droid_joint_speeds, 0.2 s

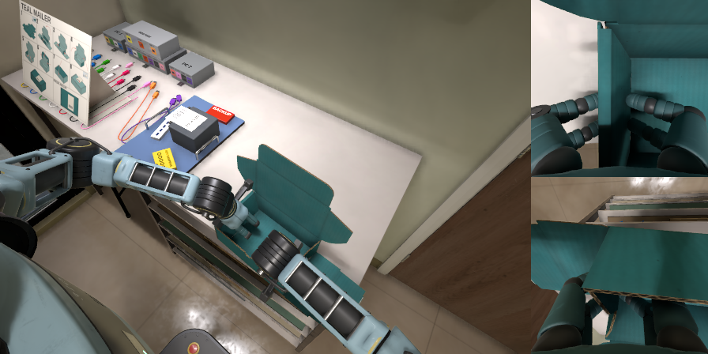R joints 62 32 -94 111 -140 84 172, 432 -81 891, 35 -8 -93, -2 100 -10, 0, tips 18 -8 129, 19 4 127, -19 3 129, -19 -10 130. L joints 45 39 -74 112 -146 82 -22, 450 117 885, 35 1 -94, -3 -100 -2, 20, tips 19 14 109, 19 -22 109, -19 -22 109, -19 18 110. Torso joints 784. Base. Camera 177 -160 1591, 49 36 -80, 62 -78 3

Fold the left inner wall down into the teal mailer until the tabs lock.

[0.00, 0.00, 0.00, 0.00, 0.00, 0.00, 0.00, 1.00, 0.000, 0.000, 0.000, 0.000, 0.000, 0.000, 0.000, 0.000, 0.000, 0.000, 0.000, 0.000, -0.15, 0.40, 0.20, 0.11, 0.43, -0.76, -0.37, 0.89, 0.000, -0.028, -0.013, 0.000, 0.042, -0.025, 0.000, 0.037, -0.025, 0.000, -0.019, -0.026, 0.000, 0.000, 0.000, 0.00]
